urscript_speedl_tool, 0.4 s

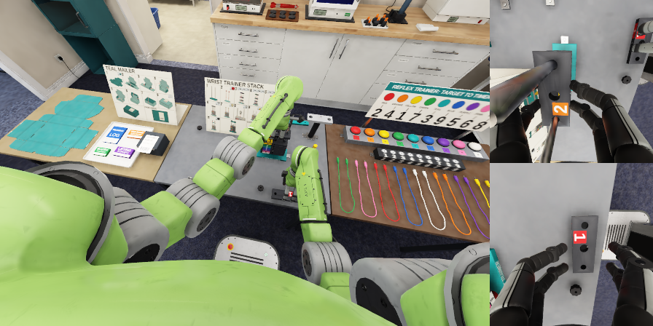R 206 730 293, 0 100 -1, -15 -1 -99, 63, tips 18 -13 146, 18 66 147, -18 66 146, -18 -13 147. L 148 604 496, 0 100 2, -19 2 -98, 43, tips 18 3 146, 18 -56 147, -18 -56 147, -18 3 146. Base. Camera 793, 0 87 50, 100 0 0

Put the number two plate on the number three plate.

speedl(in_tool([0.000, 0.000, 0.000, 0.00, 0.00, 0.00]), a=5) # right
rq_move(128) # right
set_thumb([0.000, 0.000, 0.000]) # right
set_index([0.000, 0.000, 0.000]) # right
set_middle([0.000, 0.000, 0.000]) # right
set_ring([0.000, 0.000, 0.000]) # right
speedl(in_tool([0.000, 0.002, 0.092, 0.00, 0.01, 0.00]), a=5) # left
rq_move(198) # left
set_thumb([0.000, 0.000, 0.000]) # left
set_index([0.000, 0.000, 0.000]) # left
set_middle([0.000, 0.000, 0.000]) # left
set_ring([0.000, 0.000, 0.000]) # left
set_base([0.000, 0.000, 0.000])
